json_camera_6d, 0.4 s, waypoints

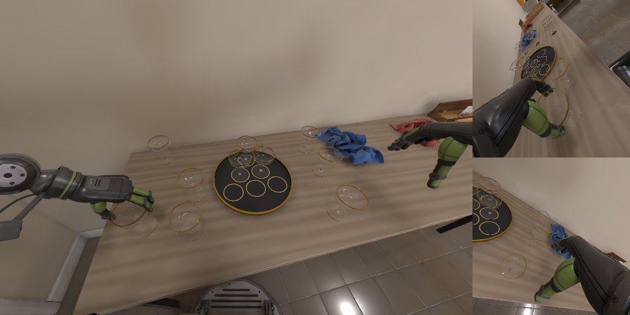R 418 13 377, 0 71 71, 0 -71 71, 96, tips 15 -12 123, 21 106 124, 4 106 125, -13 107 122, -28 104 102. L -288 146 431, -1 70 72, -94 25 -25, 77, tips 15 -2 125, 24 -95 126, 6 -94 126, -10 -40 60, -21 -40 55. Base. Head 0 45. Camera 545, 0 -71 -71
{"right": {"position": [0.418, 0.013, 0.377], "rotation": [-1.000, 0.002, -0.002, -0.003, -0.709, 0.706], "gripper": 0.096, "thumb": [0.015, -0.012, 0.123], "index": [0.021, 0.106, 0.124], "middle": [0.004, 0.106, 0.125], "ring": [-0.013, 0.107, 0.122], "little": [-0.028, 0.104, 0.102]}, "left": {"position": [-0.288, 0.146, 0.431], "rotation": [0.350, 0.674, -0.651, -0.937, 0.248, -0.247], "gripper": 0.077, "thumb": [0.015, -0.002, 0.125], "index": [0.024, -0.095, 0.126], "middle": [0.006, -0.094, 0.126], "ring": [-0.010, -0.040, 0.060], "little": [-0.021, -0.040, 0.055]}, "base": [0.000, 0.000, 0.000], "head": [0.005, 0.787]}

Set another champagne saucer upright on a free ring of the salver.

{"right": {"position": [0.418, 0.013, 0.377], "rotation": [-1.000, -0.005, 0.003, 0.005, -0.707, 0.707], "gripper": 0.096, "thumb": [0.015, -0.012, 0.123], "index": [0.021, 0.106, 0.124], "middle": [0.004, 0.106, 0.125], "ring": [-0.013, 0.107, 0.122], "little": [-0.028, 0.104, 0.102]}, "left": {"position": [-0.247, 0.077, 0.387], "rotation": [0.367, 0.667, -0.649, -0.930, 0.259, -0.261], "gripper": 0.063, "thumb": [0.016, -0.017, 0.125], "index": [0.023, -0.087, 0.127], "middle": [0.006, -0.088, 0.125], "ring": [-0.010, -0.041, 0.058], "little": [-0.021, -0.041, 0.052]}, "base": [0.000, 0.000, 0.000], "head": [-0.007, 0.786]}
